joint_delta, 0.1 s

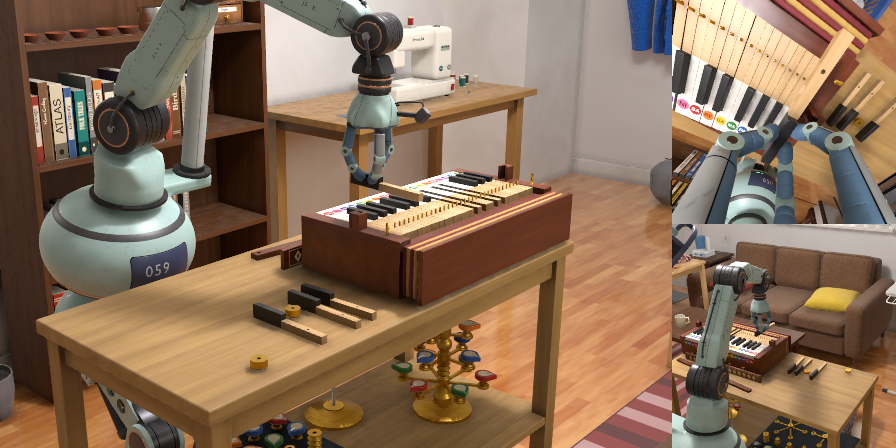R joints -16 21 80 -3 71 108, 496 144 198, -5 -1 -100, 0 -100 1, 14, tips 0 -14 147, 13 9 146, -13 9 147. Torso joints 162. Base. Camera 1543 -1056 602, -66 69 -30, 73 69 -1

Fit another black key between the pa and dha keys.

R436523454499527562486t500518490i493488494m506488495 B500500500
